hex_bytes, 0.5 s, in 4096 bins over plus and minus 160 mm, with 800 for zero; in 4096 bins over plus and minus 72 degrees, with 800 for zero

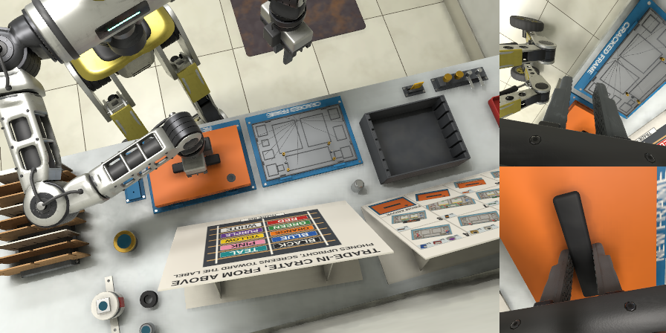R -149 955 302, 0 100 0, -23 0 97, 23. L 57 789 503, 0 100 0, 58 0 -81, 25. Base. Camera 989, -2 96 29, 100 2 0

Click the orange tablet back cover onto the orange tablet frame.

801805824800800800E0E800800800800800800C5F800800800
